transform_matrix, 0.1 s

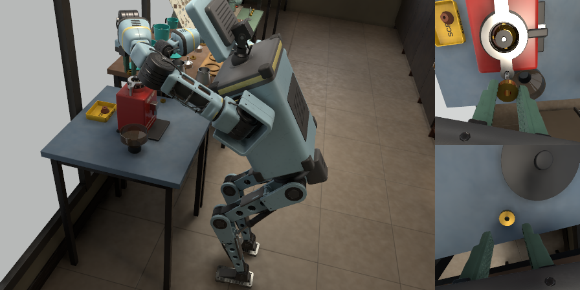R 535 -251 839, 0 1 -100, 100 -5 0, 39. L 566 59 1072, 0 1 -100, -95 31 0, 26. Base. Camera -56 1448 1837, 13 -79 -59, -97 -23 9
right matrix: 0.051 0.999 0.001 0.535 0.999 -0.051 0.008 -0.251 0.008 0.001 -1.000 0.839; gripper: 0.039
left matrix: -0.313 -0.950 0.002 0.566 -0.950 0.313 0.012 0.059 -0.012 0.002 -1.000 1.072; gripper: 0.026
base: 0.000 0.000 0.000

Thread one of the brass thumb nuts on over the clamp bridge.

right matrix: -0.002 1.000 0.001 0.535 1.000 0.002 0.008 -0.252 0.008 0.001 -1.000 0.804
left matrix: -0.312 -0.950 0.001 0.567 -0.950 0.312 0.011 0.060 -0.011 0.002 -1.000 1.072; gripper: 0.000
